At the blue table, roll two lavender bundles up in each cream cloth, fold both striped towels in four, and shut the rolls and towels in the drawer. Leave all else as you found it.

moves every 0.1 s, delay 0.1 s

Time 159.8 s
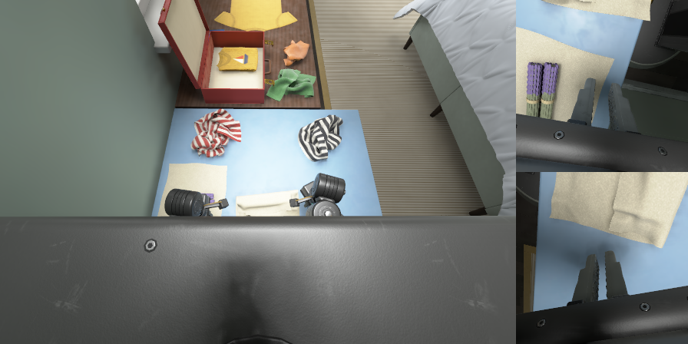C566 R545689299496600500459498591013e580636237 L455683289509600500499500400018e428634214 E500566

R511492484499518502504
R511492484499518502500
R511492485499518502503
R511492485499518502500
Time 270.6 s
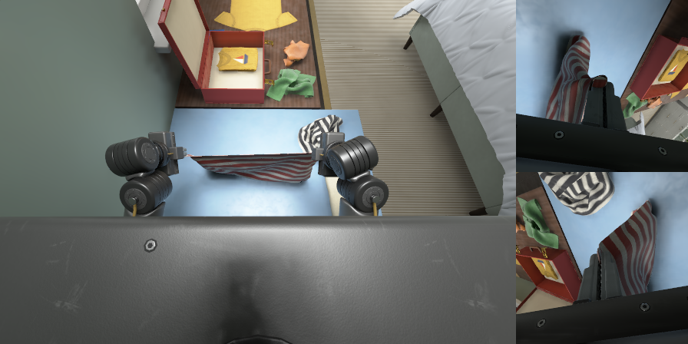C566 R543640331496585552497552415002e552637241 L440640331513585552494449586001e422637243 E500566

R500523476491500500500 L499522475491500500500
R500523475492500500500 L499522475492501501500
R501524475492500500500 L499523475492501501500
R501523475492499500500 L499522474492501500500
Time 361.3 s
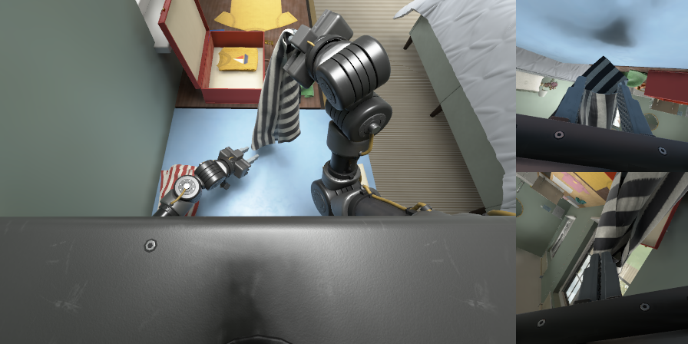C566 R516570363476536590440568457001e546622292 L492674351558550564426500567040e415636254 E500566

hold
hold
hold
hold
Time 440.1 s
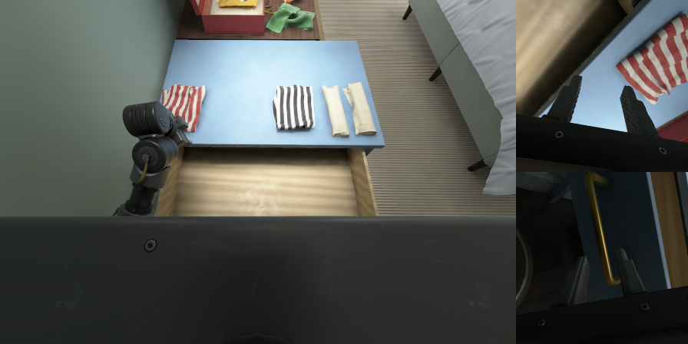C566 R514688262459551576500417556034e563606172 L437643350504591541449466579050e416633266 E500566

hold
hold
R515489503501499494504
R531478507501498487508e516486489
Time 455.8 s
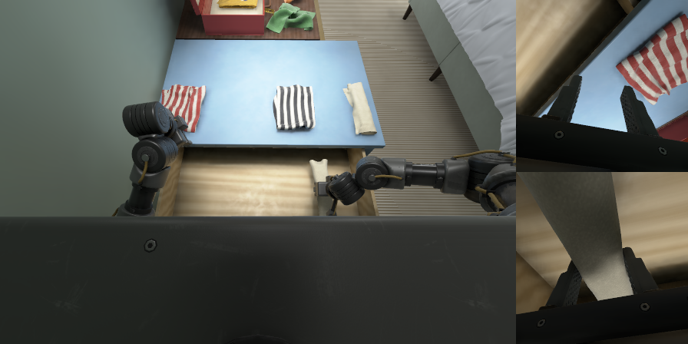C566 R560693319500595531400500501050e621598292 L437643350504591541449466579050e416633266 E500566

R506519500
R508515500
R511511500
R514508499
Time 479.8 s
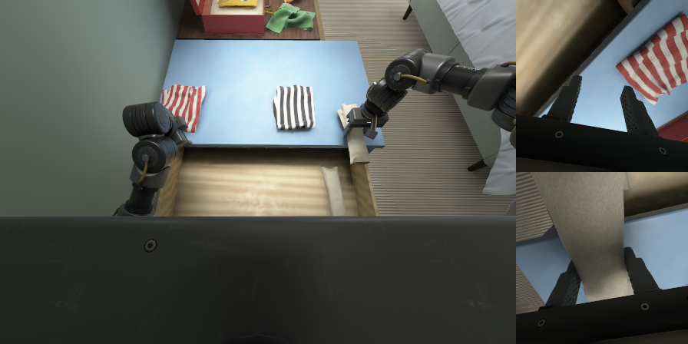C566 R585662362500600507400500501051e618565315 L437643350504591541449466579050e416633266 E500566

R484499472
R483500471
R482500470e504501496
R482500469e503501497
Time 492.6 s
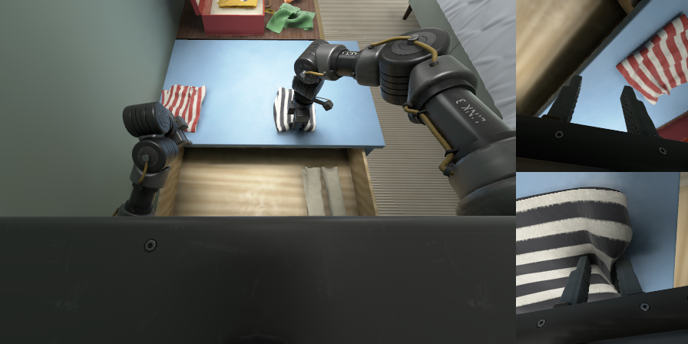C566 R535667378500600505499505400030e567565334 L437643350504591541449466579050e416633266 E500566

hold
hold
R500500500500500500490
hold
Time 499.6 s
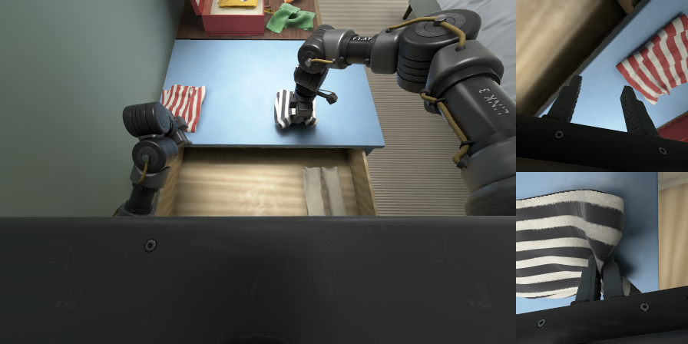C566 R534656376500600506500506400005e573557335 L437643350504591541449466579050e416633266 E500566

R499475479499494502500
R499474476499494502500
R500474475499494502500
R499475476499494501500
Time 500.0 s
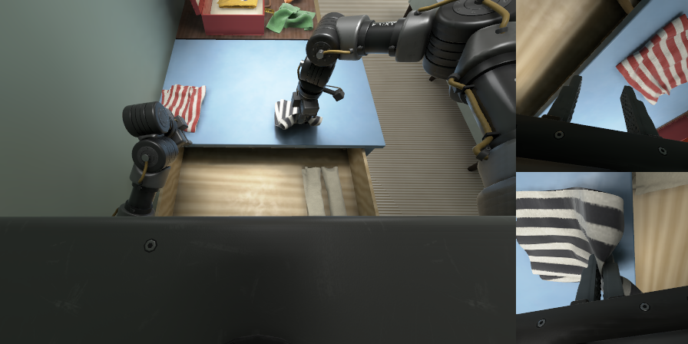C566 R534646368498600505507505400005e581550335 L437643350504591541449466579050e416633266 E500566

R499477476499494501500
R499480475499493502500
R500485474499489502500
R500490473500485502500e514490496
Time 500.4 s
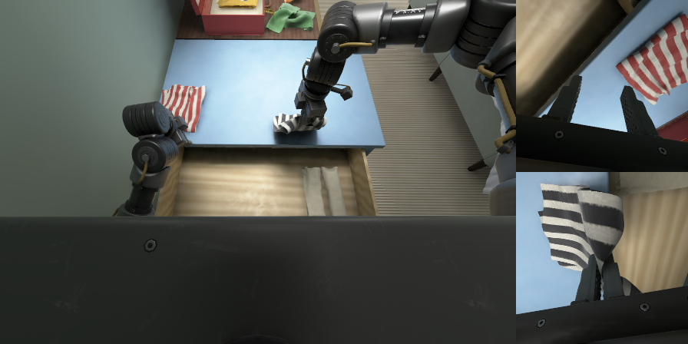C566 R534636357495600504517505402005e590543333 L437643350504591541449466579050e416633266 E500566

R499495474500483502500
R499498474500483503500
R499498473500483503500
R500498473501482503500
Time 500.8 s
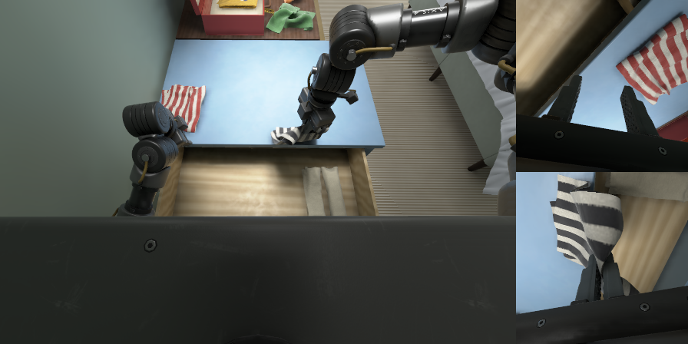C566 R534634348491600503537506407005e594542331 L437643350504591541449466579050e416633266 E500566

R501499473501482503500
R500499473500483502500
R500500475500483502500
R499500478501483503500
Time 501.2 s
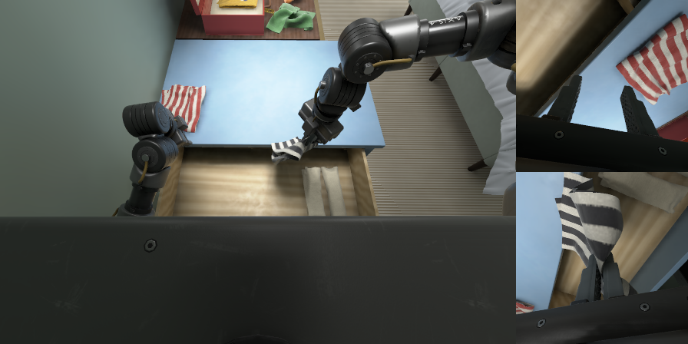C566 R534634336487599502558509419005e599542330 L437643350504591541449466579050e416633266 E500566

R500503482502482503500e508502497
R500504486503482502500e504501499
R500506489503482502500
R500506491503482502500
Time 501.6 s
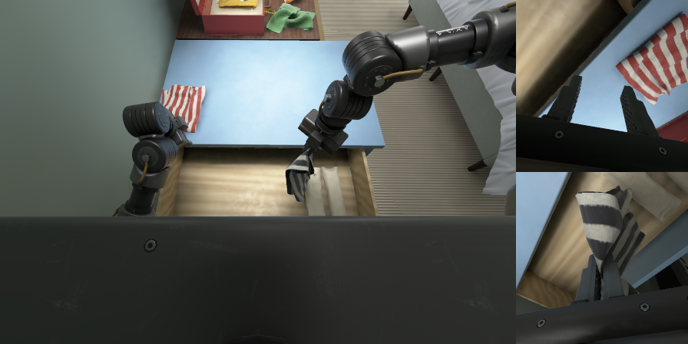C566 R533635329483599501576513436005e601543328 L437643350504591541449466579050e416633266 E500566

R500507493504482502500
R500507494504482502500
R500507493504482502500
R500507492504482502500
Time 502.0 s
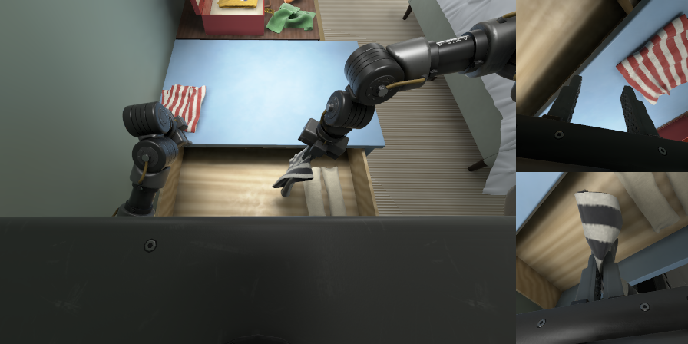C566 R533637326481598501589518458005e603546327 L437643350504591541449466579050e416633266 E500566

R500507492504482502500
R500507493504482502500
R500506493503482502500
R500506493503483502500
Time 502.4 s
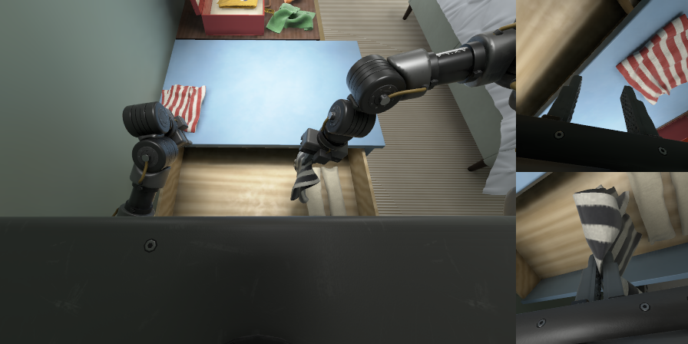C566 R533641322477597501596523486005e606550326 L437643350504591541449466579050e416633266 E500566

R500504495502489501500
hold
hold
hold
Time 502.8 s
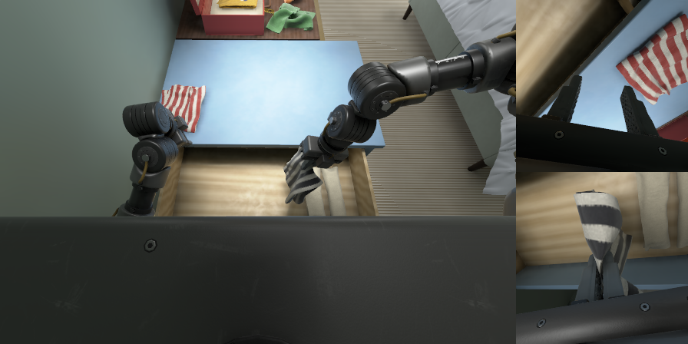C566 R533642321476597500597524499005e606551325 L437643350504591541449466579050e416633266 E500566

hold
hold
hold
hold
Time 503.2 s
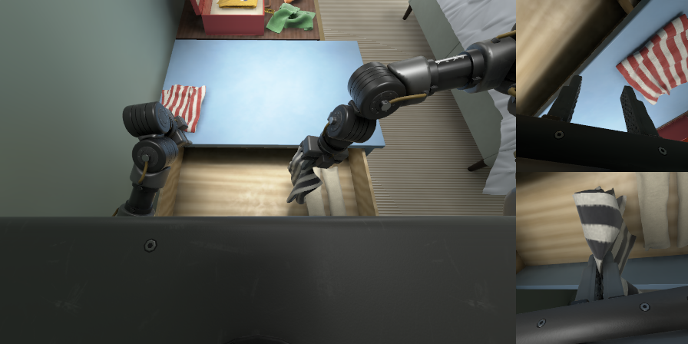C566 R533642321476597500597524499005e606551325 L437643350504591541449466579050e416633266 E500566

hold
hold
hold
hold
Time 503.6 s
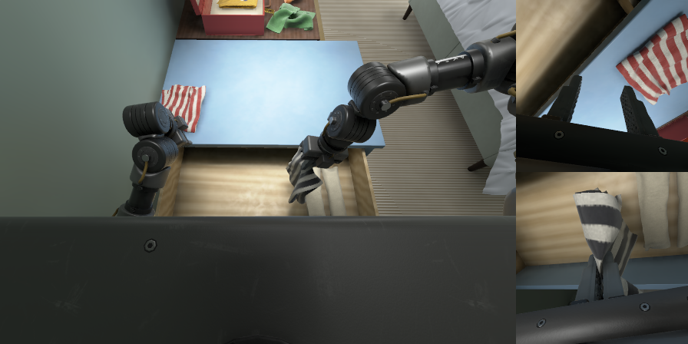C566 R533642321476597500597524499005e606551325 L437643350504591541449466579050e416633266 E500566

hold
hold
hold
hold
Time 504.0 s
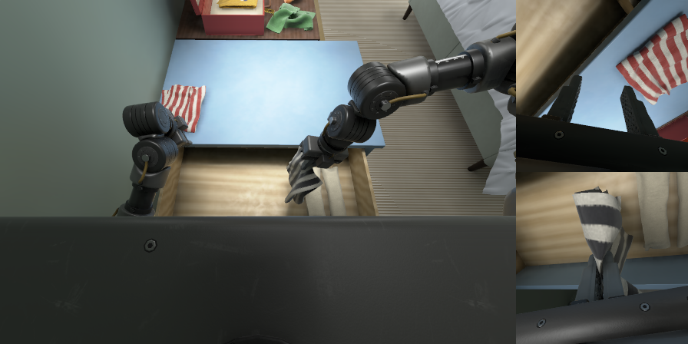C566 R533642321476597500597524499005e606551325 L437643350504591541449466579050e416633266 E500566

hold
hold
hold
hold
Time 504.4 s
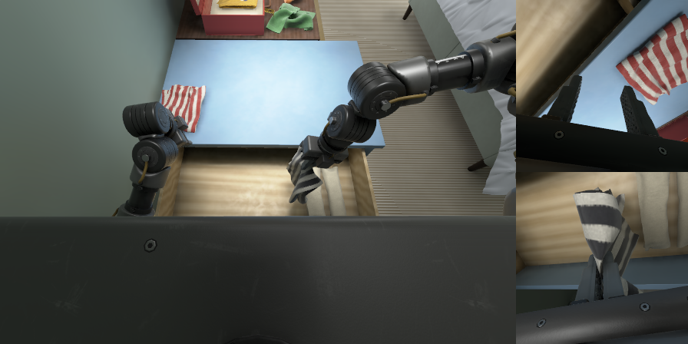C566 R533642321476597500597524499005e606551325 L437643350504591541449466579050e416633266 E500566

hold
hold
hold
hold
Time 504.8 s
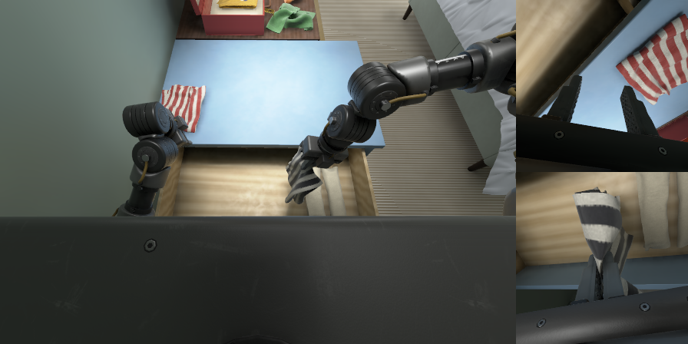C566 R533642321476597500597524499005e606551325 L437643350504591541449466579050e416633266 E500566

hold
hold
hold
hold
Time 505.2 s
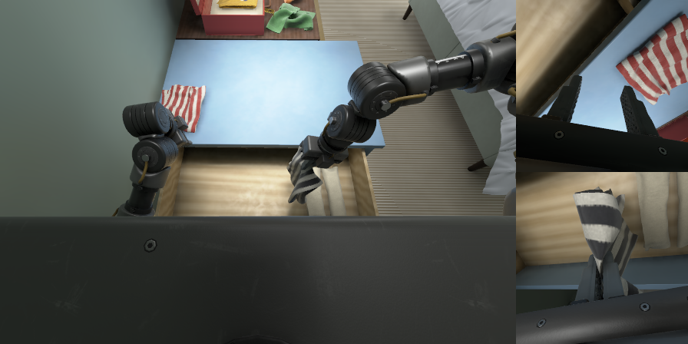C566 R533642321476597500597524499005e606551325 L437643350504591541449466579050e416633266 E500566

hold
hold
hold
hold
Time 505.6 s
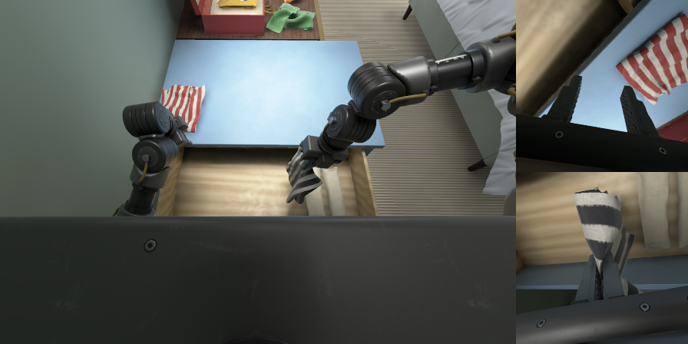C566 R533642321476597500597524499005e606551325 L437643350504591541449466579050e416633266 E500566

hold
hold
hold
hold
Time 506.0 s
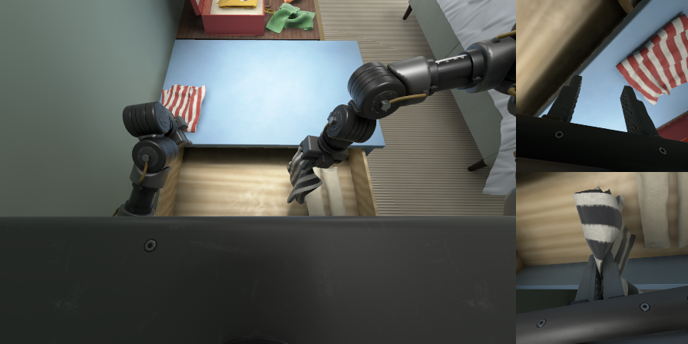C566 R533642321476597500597524499005e606551325 L437643350504591541449466579050e416633266 E500566

hold
hold
hold
hold
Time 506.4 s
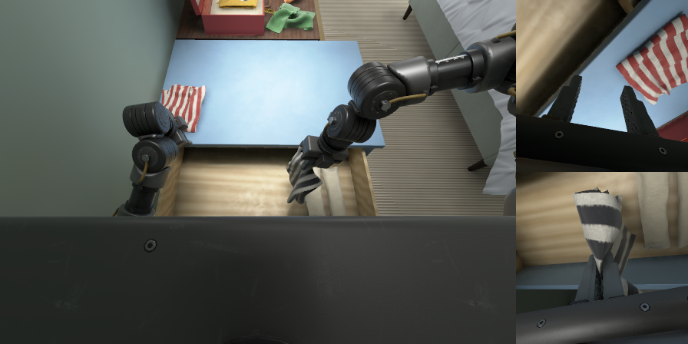C566 R533642321476597500597524499005e606551325 L437643350504591541449466579050e416633266 E500566

hold
hold
hold
hold
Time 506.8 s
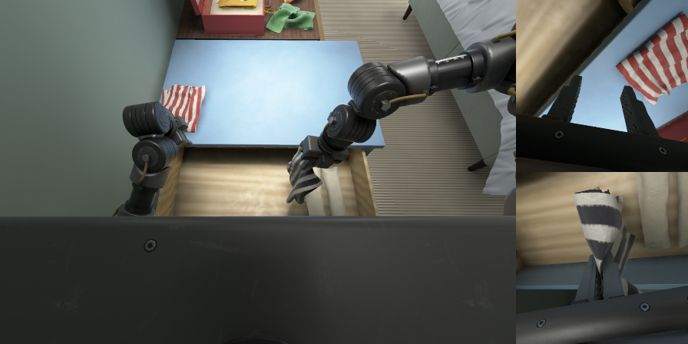C566 R533642321476597500597524499005e606551325 L437643350504591541449466579050e416633266 E500566

R500501500e500497501
R501508499
R501516498
R500520497
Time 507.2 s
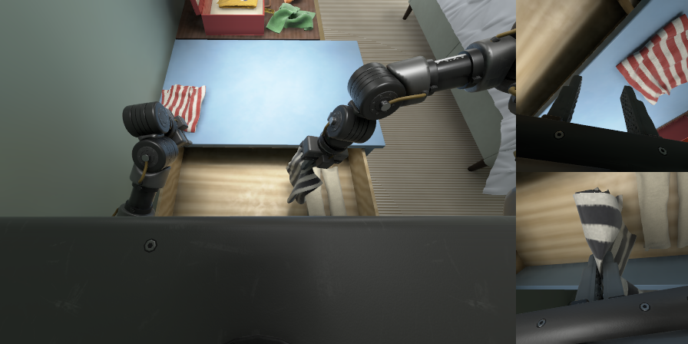C566 R533643321476597500597524499005e606551326 L437643350504591541449466579050e416633266 E500566

R498520498
R494518498
R490516499
R485515499
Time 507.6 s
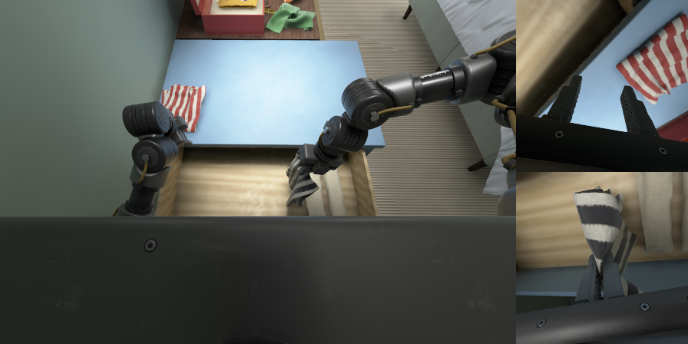C566 R532651320476597500597524499005e605558325 L437643350504591541449466579050e416633266 E500566

R483515499
R482514500
R482515500
R481516500
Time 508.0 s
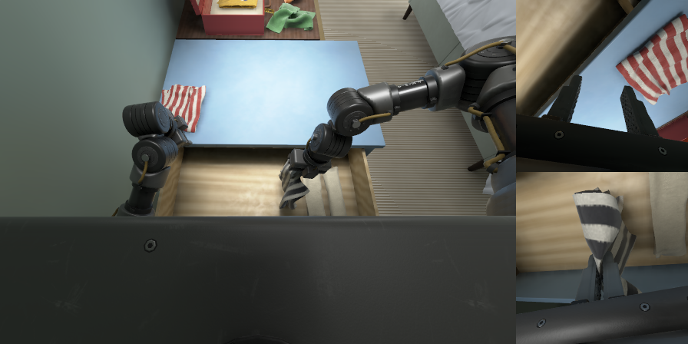C566 R525658319476597500597524499005e596565328 L437643350504591541449466579050e416633266 E500566

R482517500
R482517500501500499500
R481518500
R480519500500499499500e474512503
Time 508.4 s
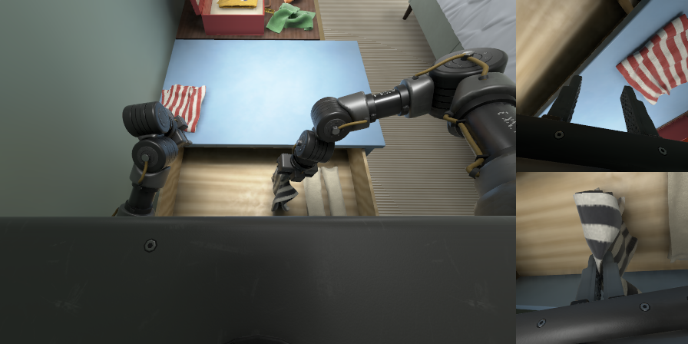C566 R519664320477597500597523499005e590570328 L437643350504591541449466579050e416633266 E500566

R481519500500499499500
R481518500500500499500
R482519499500500498500
R482518500
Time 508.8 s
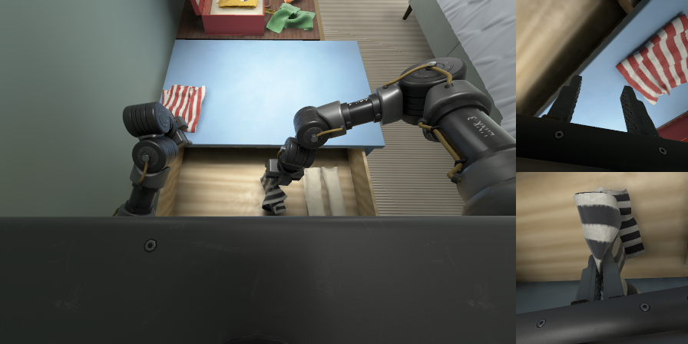C566 R511672320478598500598522499005e580576329 L437643350504591541449466579050e416633266 E500566

R481519500501500499500
R481518500501500499500
R481519499
R481518500500500499500
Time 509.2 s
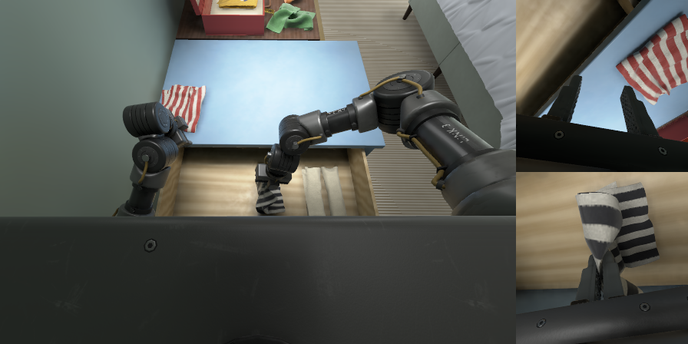C566 R503680320480598500598520499005e570582328 L437643350504591541449466579050e416633266 E500566

R481519500500500499500
R481517500
R482517500500500499500
R483515501501500497500
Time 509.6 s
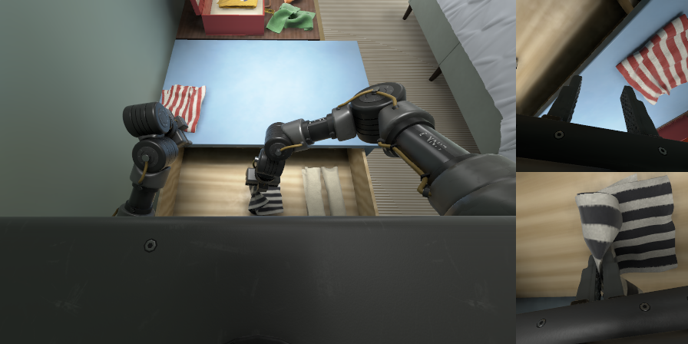C566 R494689319482598500598518499005e559589325 L437643350504591541449466579050e416633266 E500566

R484515500501500496500
R484514499500500496500
R485513500500500496500
R485513500500500496500
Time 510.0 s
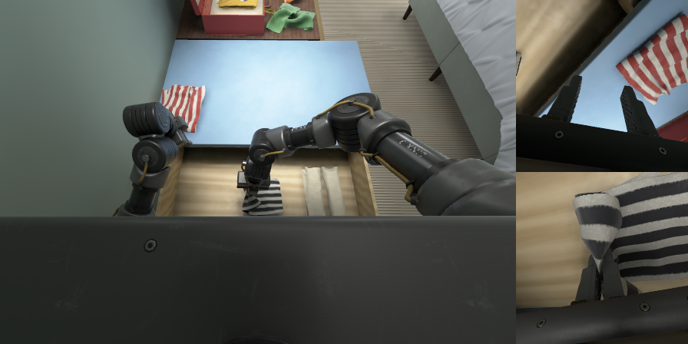C566 R488694320486599500599514499005e550591323 L437643350504591541449466579050e416633266 E500566

R485512500500500496500
R485512500500500496500
R485512500501500496500
R485513500501500496500
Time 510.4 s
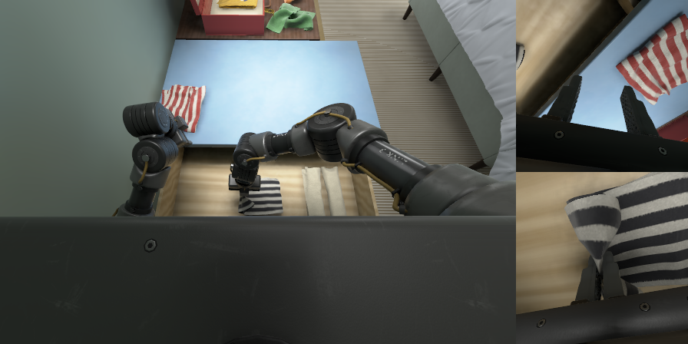C566 R482700320492600500600508499005e538594318 L437643350504591541449466579050e416633266 E500566

R486512500500499496500e473509481
R491507500
hold
hold
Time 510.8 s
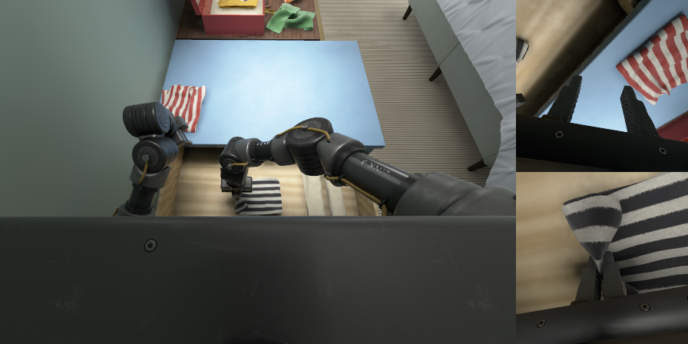C566 R477704320497600499600503500005e528597312 L437643350504591541449466579050e416633266 E500566

hold
hold
R500501500500500500510
R500502500500500500519
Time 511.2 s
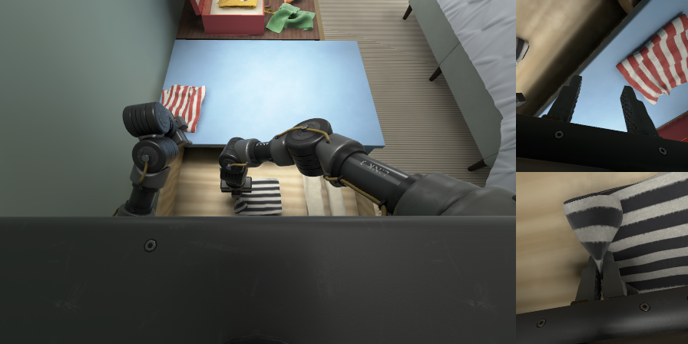C566 R477704320497600500600503500005e527598312 L437643350504591541449466579050e416633266 E500566

hold
R500501500
hold
R499500500
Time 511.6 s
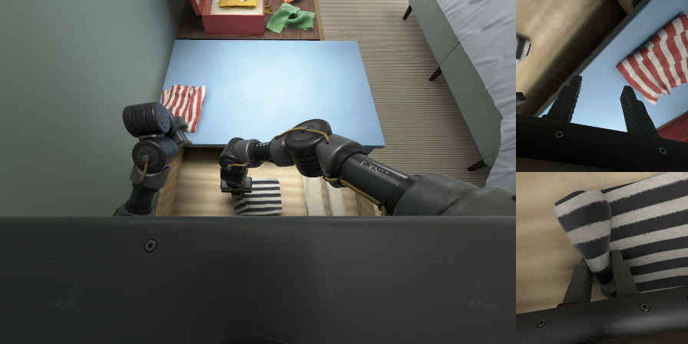C566 R477705320497600500600503500024e527598311 L437643350504591541449466579050e416633266 E500566

R493499500500500504500
R486499500500500508500
R483499500500500510500
R483498500500500510500
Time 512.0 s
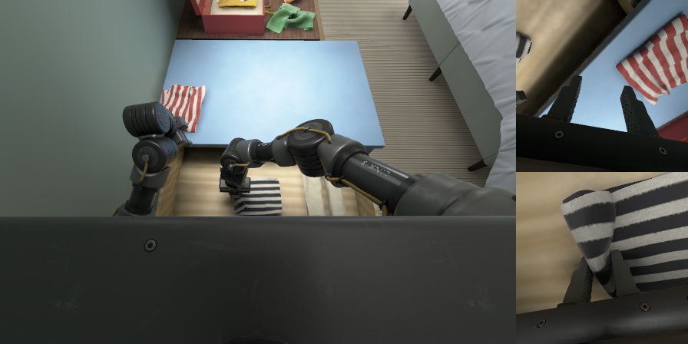C566 R473705320490599500599510500024e529598312 L437643350504591541449466579050e416633266 E500566

R483498500500500510500
R482498500500500510500
R482498500500501510500
R484496500500500509500
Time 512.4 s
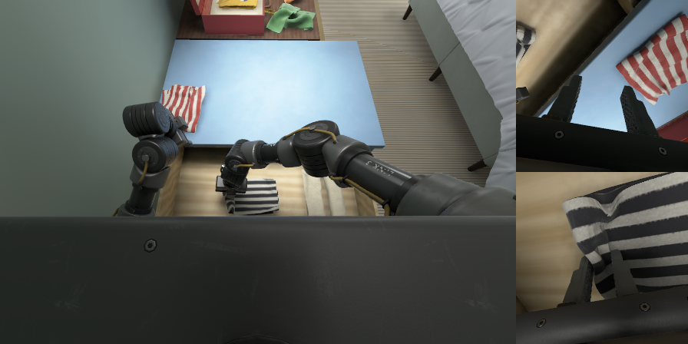C566 R465704320474597500597526499024e532600312 L437643350504591541449466579050e416633266 E500566

R492489500500500506500
R499482500
R503478500
R504478500
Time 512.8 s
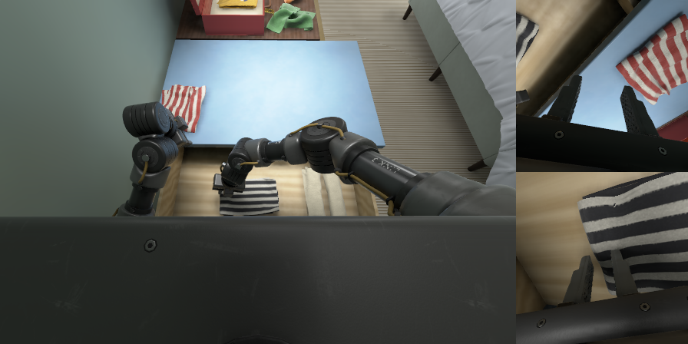C566 R463698320469595500595531499024e537598315 L437643350504591541449466579050e416633266 E500566

R505478500
R507478500
R518477500500500499500
R531477500500500498500
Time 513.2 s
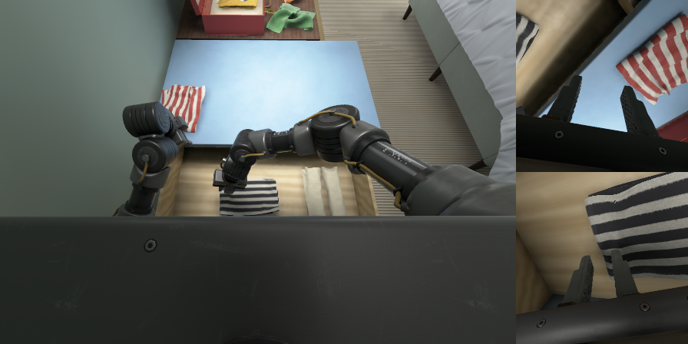C566 R466690320469595500595531499024e541595319 L437643350504591541449466579050e416633266 E500566

R539477500500500498500
R540478500500500498500e535482515
R540478500500500497500
R540478499
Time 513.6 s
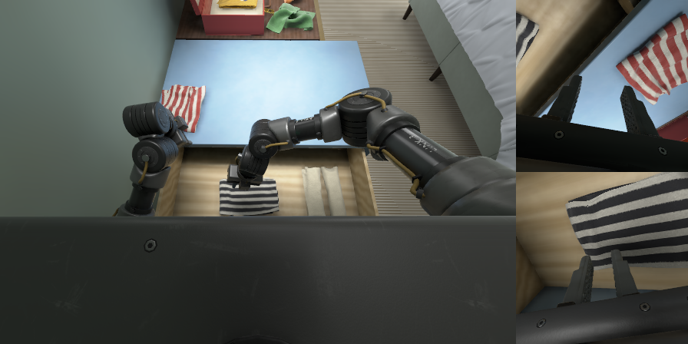C566 R483679320473596501596527499024e558586326 L437643350504591541449466579050e416633266 E500566

R539478499499500497500
R537479500
R524486500
hold
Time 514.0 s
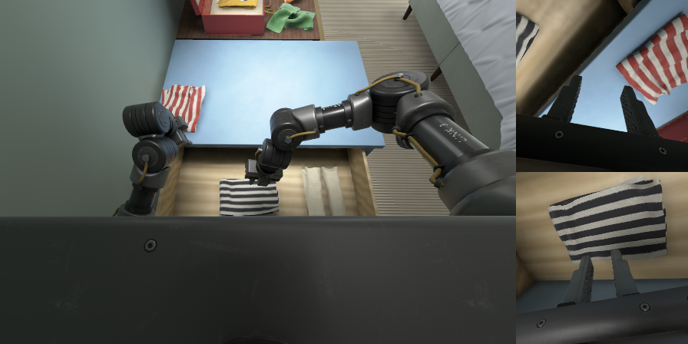C566 R497671320475597500597525499024e571580329 L437643350504591541449466579050e416633266 E500566

R500500500500499499500
hold
hold
R505498496500504501500 L498500504502494498500
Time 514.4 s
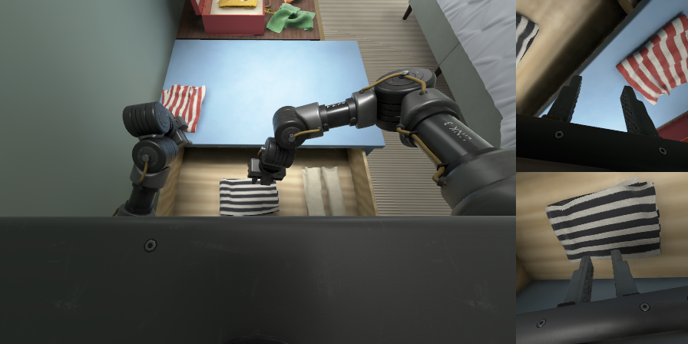C566 R497671320476597500597524500024e571580329 L437643350504591541449466579050e416633266 E500566

R510496491500507503500 L497501508504488496503
R512495489501508504500 L495502510506485494500
R512495489501508504503 L495501510506485494505
R512495490501508503500 L495501509506485493500
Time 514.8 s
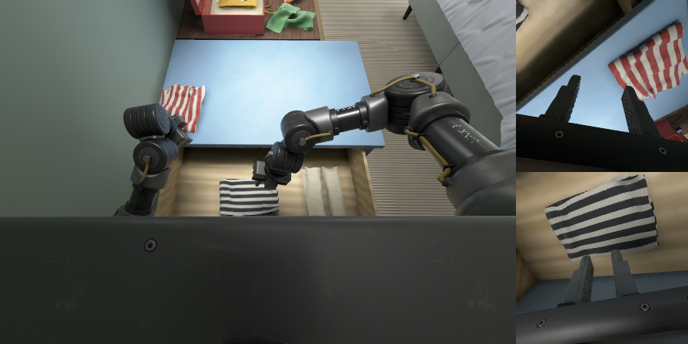C566 R501669316472596504595529490024e578582327 L435644353502588548433466566055e415634265 E500566

R512495490501508503500 L494501509506485493500
R511495490501508503500 L494502508505485493500
R512495489501509504500 L494501508505486493503
R512495490501509504500 L495501508506486493500
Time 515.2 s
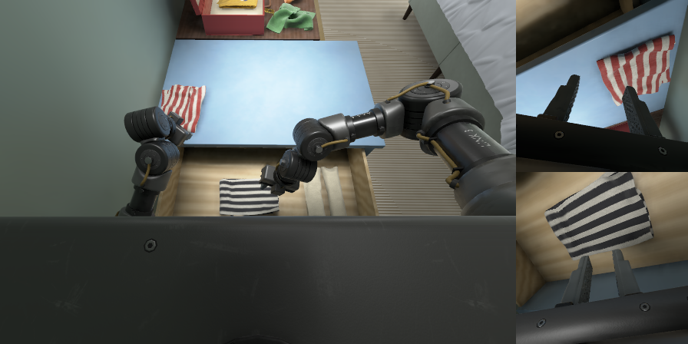C566 R506667312469595508593532481027e584583325 L433644357500584554420468550058e416634264 E500566

R513495490501508503500 L495501508506486493500
R512495489501508503503 L494501508506486492500
R512495489501508503500 L494501507506487492503
R512495490501508504500 L495502507504486491500
